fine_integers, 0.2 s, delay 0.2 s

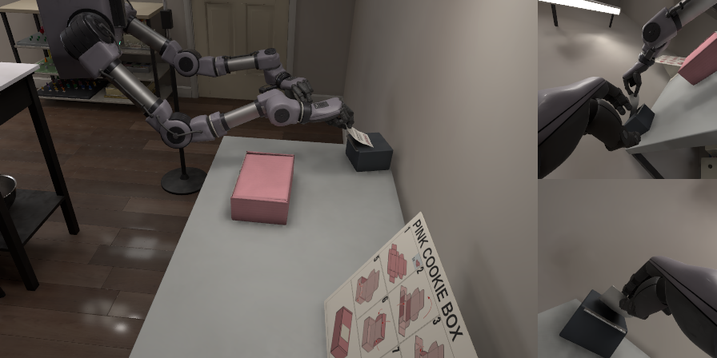R 766 -365 939, 71 -3 -71, 71 -3 71, 0, tips 15 40 123, 21 52 125, 5 50 125, -12 42 57, -27 39 52. L 693 -147 902, 37 -66 -66, -10 68 -73, 42, tips 15 -18 124, 23 -75 125, 5 -75 125, -11 -40 66, -27 -38 60. Base. Camera 304 -1447 1506, 17 81 -56, 98 -19 2
76554,-36450,93910,17870,17219,7160,0,1536,4028,12331,2088,5231,12475,500,5036,12494,-1164,4157,5654,-2738,3854,5231,69275,-14709,90172,-3433,25859,-11027,4189,1517,-1829,12450,2301,-7493,12503,500,-7544,12520,-1130,-4004,6604,-2704,-3762,5990,0,0,0

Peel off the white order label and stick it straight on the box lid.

74795,-36390,98448,17861,17226,7155,0,1633,4774,12088,2091,4763,12293,500,4618,12256,-1163,4253,5582,-2736,3949,5150,69249,-14700,90158,-3436,25860,-11023,4171,1525,-1824,12451,2305,-7489,12545,500,-7586,12550,-1132,-4003,6614,-2732,-3756,5936,-25,-7,-3
